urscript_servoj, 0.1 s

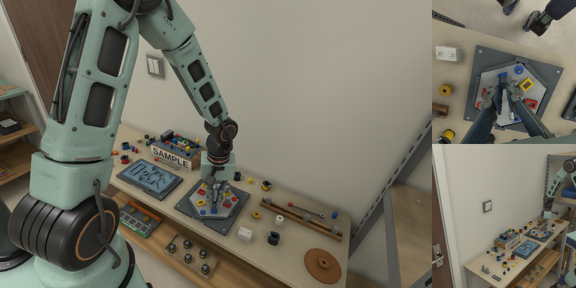R joints -31 26 -22 129 20 28 122, 388 76 900, 0 0 -100, -78 62 0, 9. Torso joints 387. Base. Camera 58 -297 1467, 54 63 -56, 78 -62 6
servoj([-0.5457, 0.4474, -0.3806, 2.2544, 0.3531, 0.4941, 2.1253])
rq_move(239)
set_torso([0.387])
set_base([0.000, 0.000, 0.0000])

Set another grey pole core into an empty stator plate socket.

servoj([-0.5452, 0.4484, -0.3800, 2.2542, 0.3537, 0.4934, 2.1246])
rq_move(220)
